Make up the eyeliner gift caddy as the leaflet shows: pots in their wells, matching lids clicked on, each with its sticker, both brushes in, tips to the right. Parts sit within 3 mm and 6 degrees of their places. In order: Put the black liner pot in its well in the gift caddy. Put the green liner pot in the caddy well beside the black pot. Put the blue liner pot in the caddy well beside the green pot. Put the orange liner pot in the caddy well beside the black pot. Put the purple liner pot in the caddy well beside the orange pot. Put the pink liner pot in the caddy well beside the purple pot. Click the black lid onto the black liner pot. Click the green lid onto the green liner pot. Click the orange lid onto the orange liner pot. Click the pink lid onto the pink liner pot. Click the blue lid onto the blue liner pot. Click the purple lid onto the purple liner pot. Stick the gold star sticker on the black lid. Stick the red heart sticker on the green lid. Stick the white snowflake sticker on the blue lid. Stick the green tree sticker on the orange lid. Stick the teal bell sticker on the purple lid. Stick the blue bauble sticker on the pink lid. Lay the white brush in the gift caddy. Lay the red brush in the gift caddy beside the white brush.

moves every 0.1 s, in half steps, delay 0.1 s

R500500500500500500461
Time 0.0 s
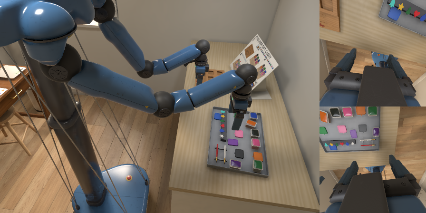C542 R576675421500600500490500400094e501639407 L555701523500600500490500400094e480666509

R490500481501498494500 L482494507501494494500
R475500454502494482500 L455484519503486486500
R457498424501490474500 L427476536504478480500
R441496400500488471500 L408472550504472478500
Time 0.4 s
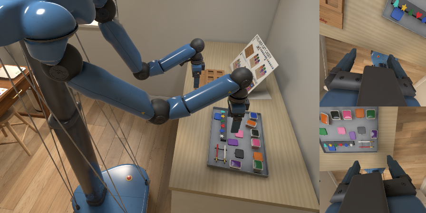C542 R573676414509600501494501400074e496645405 L549699526507600502498502400094e474669509

R435498388497488473500 L399472561504468480500
R436500387492488478500 L400474567505466485500
R440502387489486483500 L402478569506466489500
R442502388486488489500 L404480570506466491500
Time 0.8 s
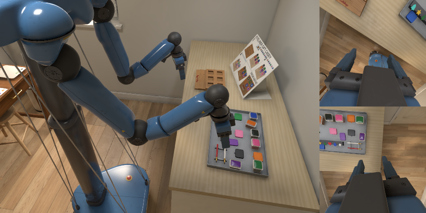C542 R559675390528596499503499400055e478661394 L528693540520598508522504403094e454675508

R442502388485488493500 L404482570503466495500
R440502387485488495500 L402484569505466497500
R438500385484488497500 L400486567507466497500
R438500385484490501500 L403488565504468499500
